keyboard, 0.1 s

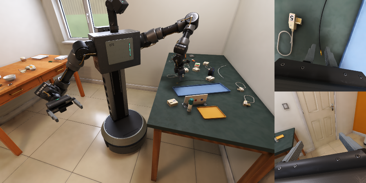R -347 414 465, 77 7 -63, -63 -3 -77, 110. L 370 539 1027, 24 96 17, 13 14 -98, 29. Base. Camera 588, -2 55 84, 100 3 0

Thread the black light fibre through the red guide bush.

L> d3 r3 w1 e9 j3
